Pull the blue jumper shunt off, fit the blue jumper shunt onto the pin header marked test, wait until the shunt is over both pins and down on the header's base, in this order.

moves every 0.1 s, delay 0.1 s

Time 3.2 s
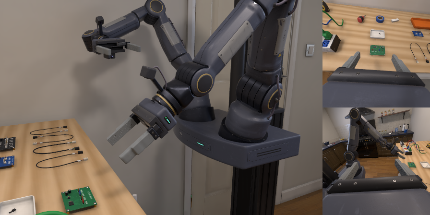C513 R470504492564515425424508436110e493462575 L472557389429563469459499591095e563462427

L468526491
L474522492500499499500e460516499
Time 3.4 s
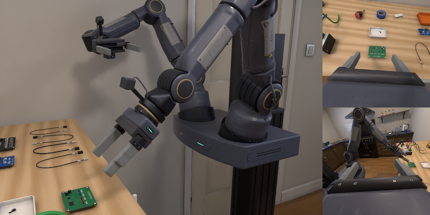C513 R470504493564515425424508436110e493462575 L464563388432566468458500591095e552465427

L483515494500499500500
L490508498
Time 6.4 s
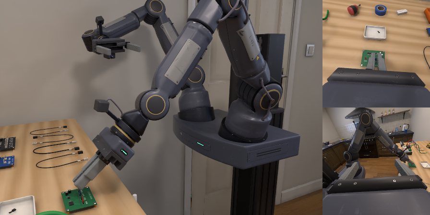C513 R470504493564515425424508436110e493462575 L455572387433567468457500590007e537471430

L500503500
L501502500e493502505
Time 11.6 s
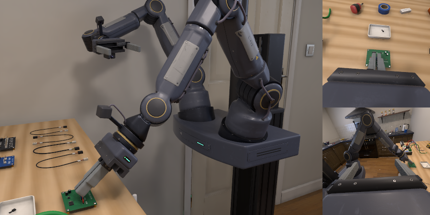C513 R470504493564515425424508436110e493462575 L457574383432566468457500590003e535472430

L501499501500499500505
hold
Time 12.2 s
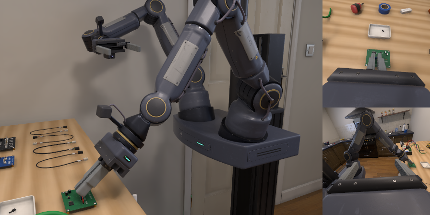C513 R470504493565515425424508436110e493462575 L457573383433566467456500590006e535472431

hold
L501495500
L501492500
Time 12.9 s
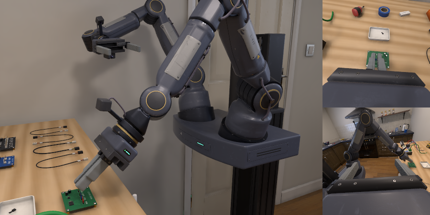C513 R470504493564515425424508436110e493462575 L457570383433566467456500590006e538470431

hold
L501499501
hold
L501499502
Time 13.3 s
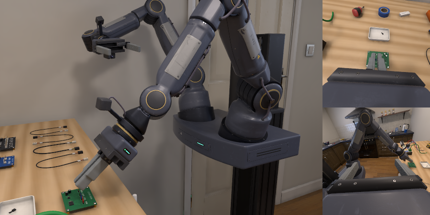C513 R470504493564515425424508436110e493462575 L457570383433566467456500590006e538470431

hold
hold
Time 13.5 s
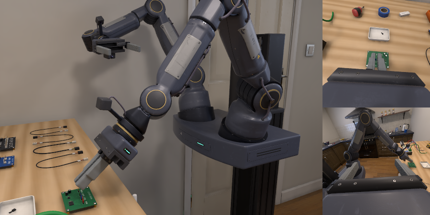C513 R470504493564515425424508436110e493462575 L457570384433566467456500590006e538470431

hold
L502495501500500500540
L504490502500500500540
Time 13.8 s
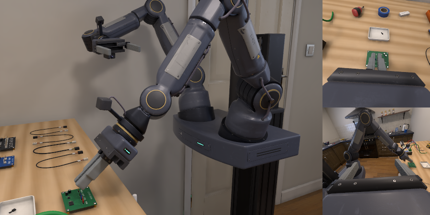C513 R470504493564515425424508436110e493462575 L457570384433566467456500590006e538470431

L509482504500500500540
L514478506500500500540
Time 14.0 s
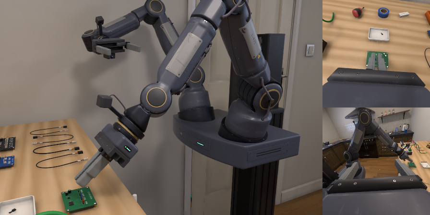C513 R470504493564515425424508436110e493462575 L458567384433567467456500590011e542468431

L519478509500500500540
L521481511500501500540
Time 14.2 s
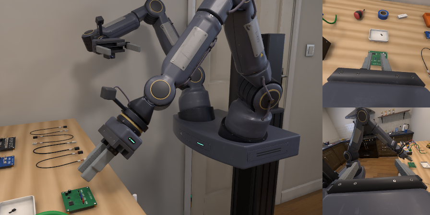C513 R470504493565515425424508436110e493462575 L461562385433566467456500590040e547464433

L517486509500501500540
L512491505500500500540
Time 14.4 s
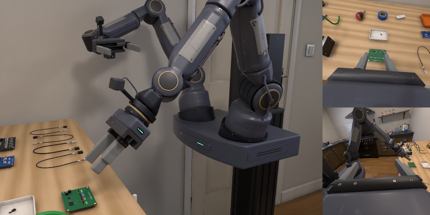C513 R470504493565515425424508436110e493462575 L465559388433566468457500590058e552462434

L505496503500500500540
L502499501500500500530
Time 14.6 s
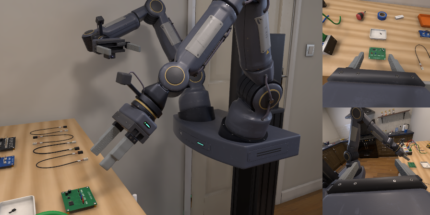C513 R470504493565515425424508436110e493462575 L467557388433566468457500590087e553461434

hold
hold
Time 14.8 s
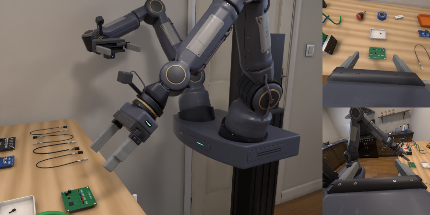C513 R470504493564515425424508436110e493462575 L467557388433566468457500590110e553461434

L501499501
hold
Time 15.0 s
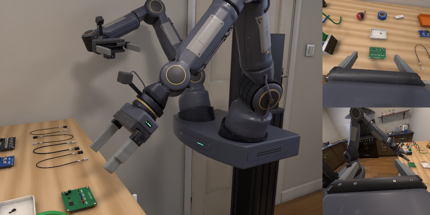C513 R470504493564515425424508436110e493462575 L467557388433566468457500590110e553461434

hold
hold
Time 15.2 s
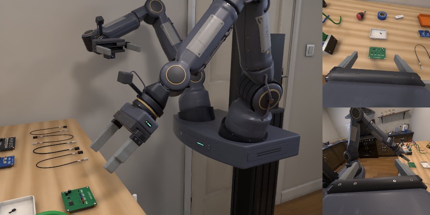C513 R470504493564515425424508436110e493462575 L467557388433566468457500590110e554461434

hold
hold
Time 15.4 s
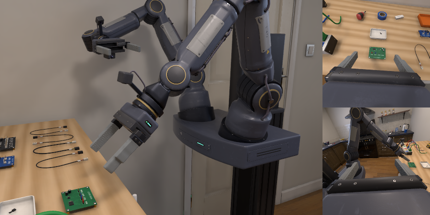C513 R470504493564515425424508436110e493462575 L467557388433566468457500590110e554461434

hold
hold
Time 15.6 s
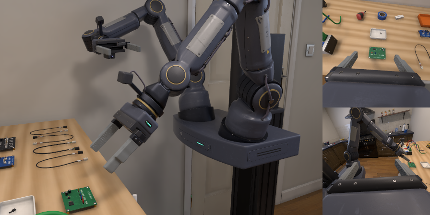C513 R470504493564515425424508436110e493462575 L467557388433566468457500590110e554461434

hold
hold
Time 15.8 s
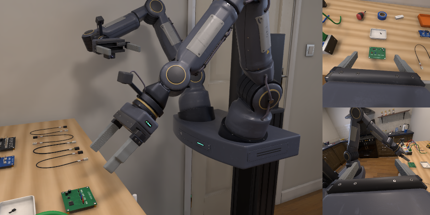C513 R470504493564515425424508436110e493462575 L467557388433566468457500590110e553461434

hold
hold
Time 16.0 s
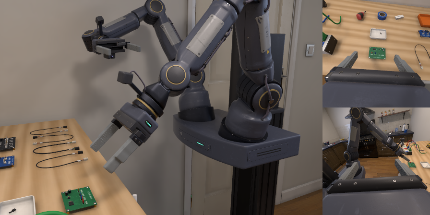C513 R470504493564515425424508436110e493462575 L467557388433566468457500590110e553461434

hold
hold
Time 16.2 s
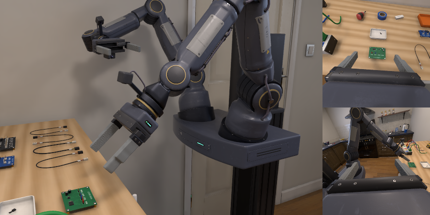C513 R470504493564515425424508436110e493462575 L467557388433566468457500590110e553461434

hold
hold
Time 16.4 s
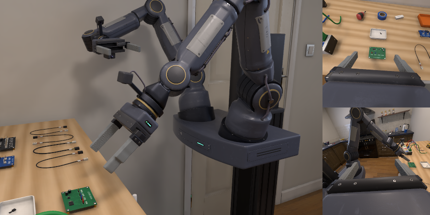C513 R470504493564515425424508436110e493462575 L467557388433566468457500590110e553461434

done
